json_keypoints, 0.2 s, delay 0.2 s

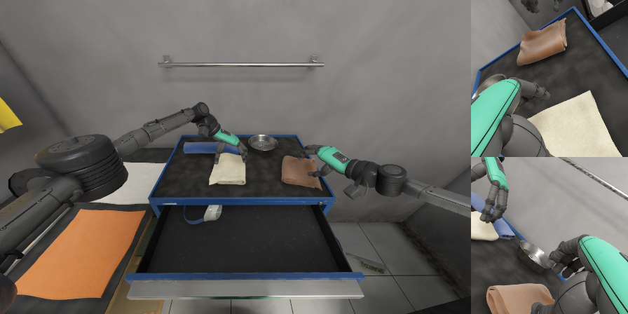R 531 -258 210, 52 31 -79, 67 43 61, 49, tips 15 15 124, 21 79 125, 4 79 125, -12 80 121, -28 82 109. L 593 19 181, -8 -1 -100, -14 99 0, 96, tips 15 10 123, 21 -103 125, 4 -103 125, -13 -104 122, -28 -102 103. Base. Head 0 36. Camera 100 0 580, 79 0 -61, 0 -100 0
{"right": {"points": [467.8, -295.2, 305.3, 507.5, -272.8, 189.0, 553.9, -243.1, 231.3], "thumb": [15.0, 14.6, 124.2], "index": [20.9, 78.9, 125.0], "middle": [4.0, 79.3, 125.1], "ring": [-12.3, 79.7, 121.4], "little": [-27.5, 81.7, 109.4]}, "left": {"points": [602.9, 20.3, 301.1, 585.4, 76.5, 181.5, 601.3, -38.4, 181.4], "thumb": [14.8, 9.7, 123.4], "index": [21.3, -103.0, 124.8], "middle": [3.8, -103.3, 125.4], "ring": [-12.7, -104.1, 121.5], "little": [-28.0, -102.2, 102.9]}, "base": [0.0, 0.0, 0.000], "head": [-0.001, 0.629]}

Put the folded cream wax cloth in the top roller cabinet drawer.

{"right": {"points": [497.3, -296.9, 318.2, 521.3, -282.0, 196.6, 568.2, -243.8, 230.1], "thumb": [14.8, 15.5, 124.3], "index": [20.9, 79.4, 125.0], "ring": [-12.2, 79.8, 121.4], "little": [-27.5, 80.9, 109.3]}, "left": {"points": [603.3, 20.2, 299.5, 586.3, 76.6, 179.9, 601.2, -38.5, 179.8], "index": [21.3, -103.1, 124.8], "middle": [3.8, -103.1, 125.4], "ring": [-12.7, -104.0, 121.5]}, "base": [-0.1, 0.0, 0.000], "head": [-0.003, 0.629]}
